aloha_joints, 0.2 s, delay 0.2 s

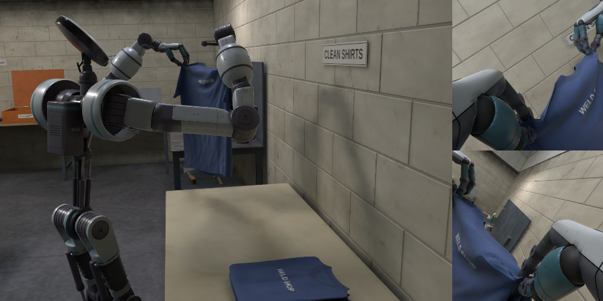R joints 78 51 -25 112 71 -80 19, 659 -245 723, 43 23 -87, 77 40 49, 0, tips 21 48 153, 31 66 156, 5 63 154. L joints 88 39 -37 89 94 -71 -11, 739 128 730, 27 -42 -86, -47 73 -50, 0, tips 22 -51 151, 31 -69 156, 6 -63 153. Torso joints 568. Base. Camera -1045 -1544 774, 77 60 -22, 61 -79 -3
[1.532, 0.679, -0.643, 1.552, 1.635, -1.239, -0.195, 0.00, 0.022, -0.051, 0.151, 0.031, -0.069, 0.156, 0.006, -0.063, 0.153, 1.369, 0.891, -0.430, 1.953, 1.234, -1.388, 0.334, 0.00, 0.021, 0.048, 0.153, 0.031, 0.066, 0.156, 0.005, 0.063, 0.154, 0.568, 0.000, 0.000, 0.000]

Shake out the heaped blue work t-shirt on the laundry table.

[1.533, 0.679, -0.643, 1.551, 1.635, -1.240, -0.196, 0.00, 0.026, -0.080, 0.138, 0.028, -0.043, 0.143, 0.007, -0.055, 0.148, 1.370, 0.891, -0.430, 1.952, 1.235, -1.389, 0.333, 0.00, 0.026, 0.083, 0.137, 0.028, 0.041, 0.143, 0.006, 0.054, 0.149, 0.568, 0.000, 0.000, 0.000]
